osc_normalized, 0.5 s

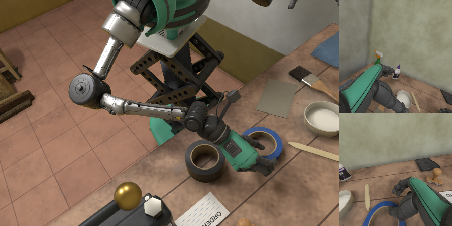R 515 -358 59, 43 56 -71, 78 -62 -3, 35, tips 15 22 124, 24 72 125, 6 72 125, -10 40 66, -21 39 60. L 486 -3 302, 32 -75 -58, -95 -29 -15, 96, tips 15 12 123, 21 -106 124, 4 -106 125, -13 -107 122, -28 -104 102. Camera 583 -739 692, -46 46 -76, 82 55 -16

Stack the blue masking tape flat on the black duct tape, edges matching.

[0.042, 0.074, -0.185, 0.000, 0.000, 0.000, 0.27, 0.000, 0.000, 0.000, 0.000, 0.000, 0.000, 0.000, 0.000, 0.000, 0.000, 0.000, 0.000, 0.000, 0.000, 0.000, 0.000, 0.000, 0.000, 0.000, 0.000, 0.000, -1.00, 0.000, 0.000, 0.000, 0.000, 0.000, 0.000, 0.000, 0.000, 0.000, 0.000, 0.000, 0.000, 0.000, 0.000, 0.000]
